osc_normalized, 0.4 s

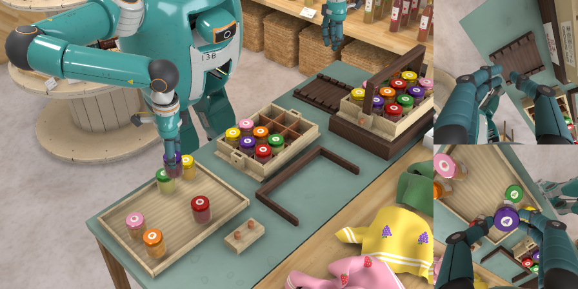R 376 -365 949, -7 -1 -100, -78 62 4, 38, tips 0 -27 145, 12 28 146, -12 27 147. L 340 296 961, -1 0 -100, 87 -50 -1, 12, tips 0 15 146, 12 -14 147, -12 -14 146. Base. Camera 1131 -807 1711, -60 46 -65, 66 74 -8

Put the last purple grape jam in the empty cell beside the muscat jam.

[0.142, 0.583, -0.005, -0.037, 0.026, -0.017, 0.63, 0.000, 0.000, 0.000, 0.000, 0.000, 0.000, 0.000, 0.000, 0.000, 0.000, 0.000, 0.000, 0.000, 0.000, 0.000, 0.82, 0.000, 0.000, 0.000, 0.000, 0.000, 0.000, 0.000, 0.000, 0.000, 0.000, 0.000, 0.000]
